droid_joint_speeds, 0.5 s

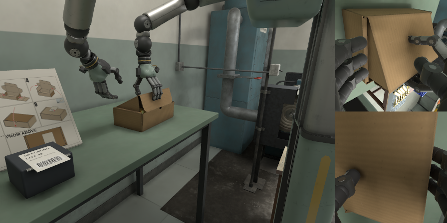R joints 88 20 -117 82 -63 7 -19, 534 -123 132, -9 2 -100, -98 15 9, 85, tips 0 -50 145, 23 53 146, 0 53 147, -23 53 146. L joints 86 19 -125 64 -16 42 -120, 619 2 182, -11 -70 -71, -9 -70 71, 60, tips 0 39 145, 23 -38 147, 0 -39 146, -23 -38 146. Torso joints 888. Base. Camera 75 722 336, 37 -89 -28, -92 -39 2

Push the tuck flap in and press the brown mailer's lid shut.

[0.10, 0.08, 0.03, 0.20, 0.02, -0.21, 0.11, 0.61, 0.000, -0.003, 0.000, 0.000, -0.009, -0.001, 0.000, -0.009, -0.001, 0.000, -0.009, -0.001, 0.00, 0.01, 0.00, 0.02, 0.00, -0.01, 0.00, 0.52, 0.000, 0.000, 0.000, 0.000, 0.000, 0.000, 0.000, 0.000, 0.000, 0.000, 0.000, 0.000, 0.002, 0.000, 0.000, 0.000]
